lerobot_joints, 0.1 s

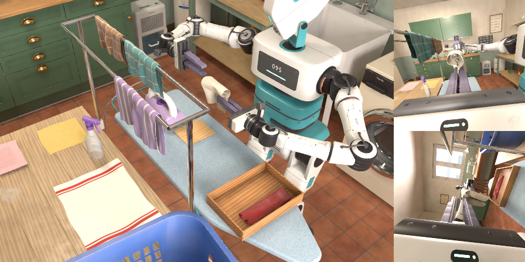R joints 56 81 -47 113 -8 56 14, 397 -160 1258, 9 100 0, 0 0 -100, 24. L joints 76 50 -79 110 -12 36 96, 407 -41 1190, -9 -100 0, -100 9 0, 3. Torso joints 398. Base. Camera 1276 843 2102, -49 -58 -66, -76 65 -1
{"right_j1.pos": 56.5, "right_j2.pos": 81.2, "right_j3.pos": -46.6, "right_j4.pos": 112.8, "right_j5.pos": -8.1, "right_j6.pos": 56.2, "right_j7.pos": 13.7, "right_grip.pos": 19, "left_j1.pos": 76.3, "left_j2.pos": 49.6, "left_j3.pos": -79.1, "left_j4.pos": 110.2, "left_j5.pos": -12.4, "left_j6.pos": 35.6, "left_j7.pos": 95.6, "left_grip.pos": 3, "t1.pos": 397.7, "forward.pos": 0.0, "left.pos": 0.0, "turn_left.pos": 0.0}

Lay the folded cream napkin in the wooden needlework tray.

{"right_j1.pos": 56.4, "right_j2.pos": 81.3, "right_j3.pos": -46.6, "right_j4.pos": 112.4, "right_j5.pos": -8.0, "right_j6.pos": 56.7, "right_j7.pos": 13.6, "right_grip.pos": 21, "left_j1.pos": 76.3, "left_j2.pos": 49.6, "left_j3.pos": -79.1, "left_j4.pos": 110.3, "left_j5.pos": -12.4, "left_j6.pos": 35.5, "left_j7.pos": 95.6, "left_grip.pos": 0, "t1.pos": 397.7, "forward.pos": -0.1, "left.pos": 0.0, "turn_left.pos": 0.0}
